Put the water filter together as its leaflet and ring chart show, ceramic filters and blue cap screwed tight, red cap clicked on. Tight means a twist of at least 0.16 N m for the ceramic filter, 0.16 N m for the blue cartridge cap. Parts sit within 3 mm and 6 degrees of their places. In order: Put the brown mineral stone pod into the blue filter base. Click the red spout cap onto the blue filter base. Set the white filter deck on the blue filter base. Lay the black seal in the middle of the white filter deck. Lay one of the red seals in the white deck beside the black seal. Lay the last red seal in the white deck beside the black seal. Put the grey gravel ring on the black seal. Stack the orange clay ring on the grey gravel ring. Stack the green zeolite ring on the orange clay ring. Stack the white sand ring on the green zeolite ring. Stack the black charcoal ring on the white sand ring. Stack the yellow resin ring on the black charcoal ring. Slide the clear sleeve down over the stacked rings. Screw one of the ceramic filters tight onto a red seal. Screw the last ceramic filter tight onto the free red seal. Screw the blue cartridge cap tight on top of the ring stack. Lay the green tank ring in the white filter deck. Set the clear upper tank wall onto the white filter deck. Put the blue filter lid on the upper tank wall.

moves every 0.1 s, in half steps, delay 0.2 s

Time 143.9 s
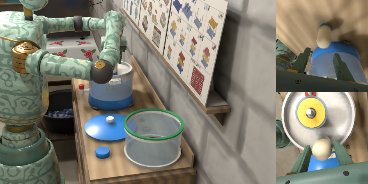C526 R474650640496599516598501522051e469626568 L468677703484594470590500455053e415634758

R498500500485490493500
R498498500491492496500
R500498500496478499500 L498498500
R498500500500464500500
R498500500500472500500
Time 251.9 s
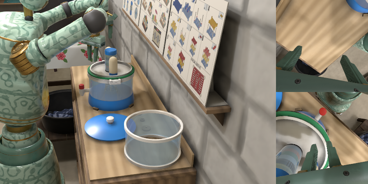C526 R450654654494600500408495538022e461587585 L454650732500600500427500432090e398618770

R534510392489488502500
R536514393489488502500
R538518393487488502500
R539520395487488502500
R541518396488486500500
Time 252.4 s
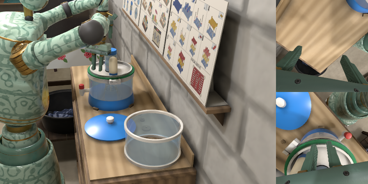C526 R459657628493599492404496529022e460591561 L454650732500600500427500432090e398618770

R542520394488486500500
R541520396488488500500
R544520394488488500500
R545518396488488500500
R545516396488488500500
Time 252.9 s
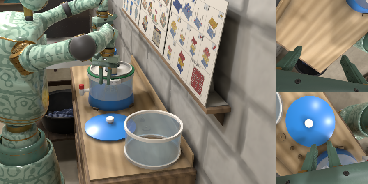C526 R470662600494598482402497518022e454599541 L454650732500600500427500432090e398618770

R544516394488488500500
R544516394488488498500
R544514392486488497500
R542512394486488497500
R538510391486488499500
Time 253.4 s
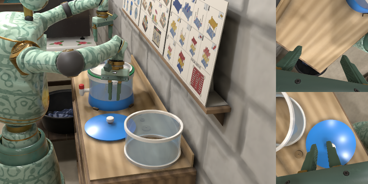C526 R482666572497596472400499507022e445608527 L454650732500600500427500432090e398618770

R536508391486486499500
R533506396486488497500
R529504406486490497500
R521502431488492498500
R512500455492494499500
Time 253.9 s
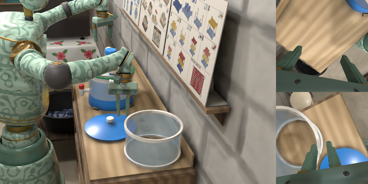C526 R491669544501592461400499496022e436615518 L454650732500600500427500432090e398618770

R504498478
hold
hold
R500500500
R500502500
R500510500
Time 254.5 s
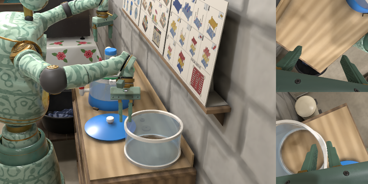C526 R493669539502591458400500494022e435616517 L454650732500600500427500432090e398617770

R498522500
R498536500
R498546500498500500500
R500550500
R500548500e502506500
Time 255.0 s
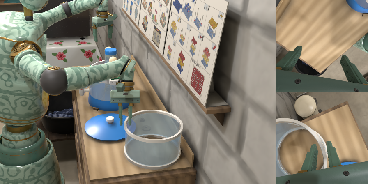C526 R493675538502591458400499494022e435618517 L454650732500600500427500432090e398617770

R498540500
R498532500
R500522500
R500512500
hold
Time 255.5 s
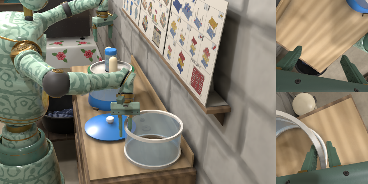C526 R493687538502590457400499494022e437620518 L454650732500600500427500432090e398617770

R498500500
hold
R500500500500500498478
hold
hold
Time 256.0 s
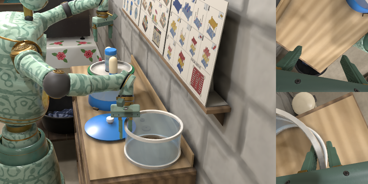C526 R493687538503590457400500494017e437621518 L454650732500600500427500432090e398617770

hold
hold
hold
R500492502500500500500
R500484500501500496500
R502472500502498490500
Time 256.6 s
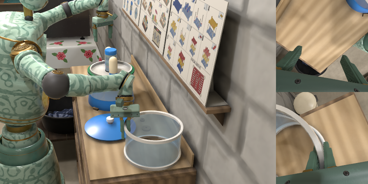C526 R493687538505590457400502494009e436621517 L454650732500600500427500432090e398617770

R502462500501496486500
R494456497502488488500
R487454496503476494500
R480454496503468496500
R478456500500466498500
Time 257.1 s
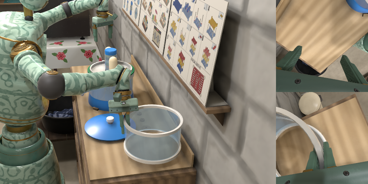C526 R492679538513590459401509487009e429621513 L455650732500600500427500432090e398617770

R479456502500464498500
R483456505502462498500
R486454510502462498500
R489452516502464498500
R490448523502464498500
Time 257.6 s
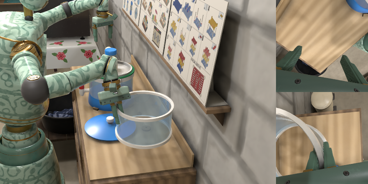C526 R487668539526591468412509453009e418623508 L454650732500600500427500432090e398617770

R493442527502464498500
R496438532500464498500
R497434536500464498500
R498430542502464498500
R500426547502464498500
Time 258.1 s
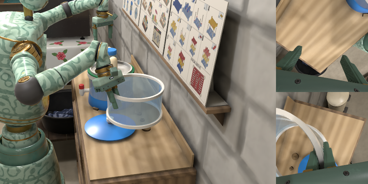C526 R486653546535591479434508425009e417621508 L454650732500600500427500432090e398617770

R501424551503464496500
R500424557503464496500
R501424563502464498500e531458520
R502424569502462498500e534450525
R504430576502462498500
